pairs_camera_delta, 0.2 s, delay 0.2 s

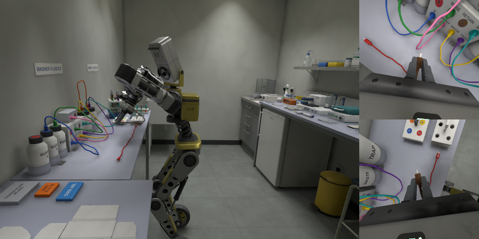R -373 -92 1578, -28 77 57, 84 -9 53, 14. L -371 10 1314, -54 84 -8, -51 -26 82, 14. Base. Camera 489, 3 -97 -24

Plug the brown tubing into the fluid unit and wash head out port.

R: position x=-34 y=+0 z=-65 rotation rx=-3.5 ry=-17.8 rz=+0.9 grip=-13 | L: position x=-17 y=-26 z=-22 rotation rx=-0.1 ry=+6.9 rz=+1.6 grip=-13 | base forward=+0 left=+0 turn_left=+0.0
